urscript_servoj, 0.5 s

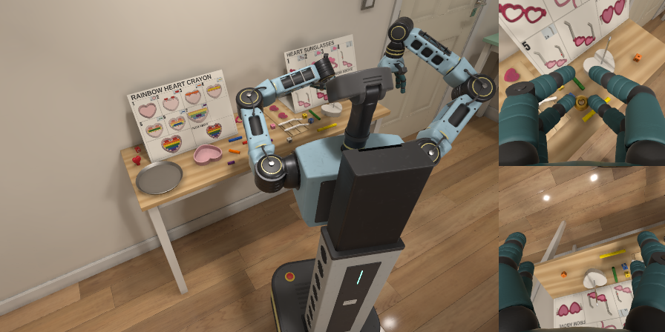R joints 135 56 -97 99 121 -115 -41, 395 -263 296, 0 0 -100, 0 100 0, 112, tips 19 -66 131, 19 66 131, -19 66 131, -19 -66 131. L joints 106 10 -86 85 -116 69 -31, 588 -94 240, 71 -29 -64, -38 -92 0, 13, tips 19 15 131, 19 -15 131, -19 -15 131, -19 15 131. Torso joints 543. Base. Camera -601 372 923, 73 -8 -68, -14 -99 -4
servoj([2.3584, 0.9798, -1.6931, 1.7297, 2.1161, -2.0139, -0.7224]) # right
rq_move(0) # right
set_thumb([0.019, -0.066, 0.131]) # right
set_index([0.019, 0.066, 0.131]) # right
set_middle([-0.019, 0.066, 0.131]) # right
set_ring([-0.019, -0.066, 0.131]) # right
servoj([1.8570, 0.1787, -1.4960, 1.4855, -2.0264, 1.2107, -0.5447]) # left
rq_move(225) # left
set_thumb([0.019, 0.015, 0.131]) # left
set_index([0.019, -0.015, 0.131]) # left
set_middle([-0.019, -0.015, 0.131]) # left
set_ring([-0.019, 0.015, 0.131]) # left
set_torso([0.543])
set_base([0.000, 0.000, 0.0000])

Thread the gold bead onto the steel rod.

servoj([2.3644, 0.9783, -1.6896, 1.7381, 2.1230, -2.0154, -0.7108]) # right
servoj([1.8602, 0.1905, -1.4938, 1.5061, -2.0279, 1.2153, -0.5356]) # left
set_middle([-0.019, -0.007, 0.129]) # left
set_ring([-0.019, 0.007, 0.128]) # left
set_base([0.082, -0.082, -0.0386])
